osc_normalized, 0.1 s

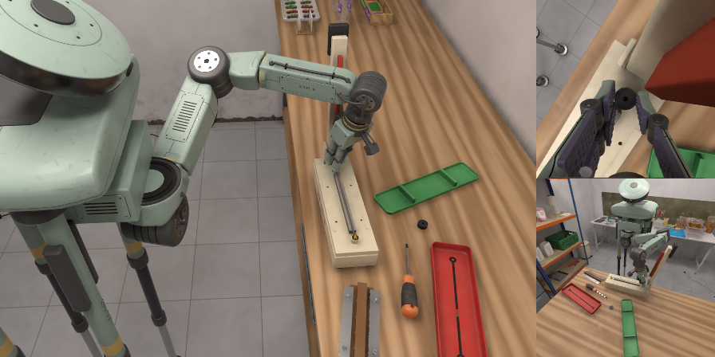R 646 252 101, -16 23 -96, 83 56 0, 22. Base. Camera 438 -662 889, 2 73 -68, 100 -4 -1

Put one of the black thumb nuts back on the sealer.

[0.000, -0.002, -0.003, 0.000, 0.000, -0.076, 0.79, 0.000, 0.000, 0.000]
